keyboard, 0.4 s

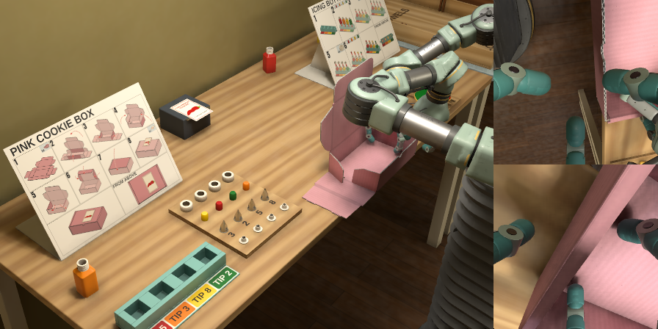R 442 1096 1635, 4 100 5, -64 6 -77, 80, tips 0 -48 147, 42 24 147, -42 24 146. L 486 996 1478, -12 99 10, -96 -14 26, 48, tips 0 33 135, 27 -16 132, -27 -16 133. Base. Camera 1123, 1 59 81, 100 -1 0

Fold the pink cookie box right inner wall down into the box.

R> a2 f2 s9 k1 L> a71 f1 s27 i1 q22 l6 x6 index -4 3 -2 middle 3 2 -1
